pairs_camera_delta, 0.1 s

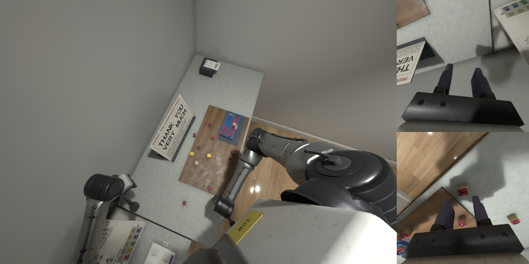R 112 393 812, 0 36 93, -75 62 -24, 40. L -299 236 624, 0 36 93, -77 60 -23, 40. Base. Head -40 69. Camera 965, 0 -36 -93

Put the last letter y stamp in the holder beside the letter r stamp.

R: position x=-1 y=+10 z=+23 | L: position x=+0 y=+0 z=+0 rotation rx=+0.0 ry=+0.1 rz=+0.0 | base forward=+0 left=+0 turn_left=+0.0
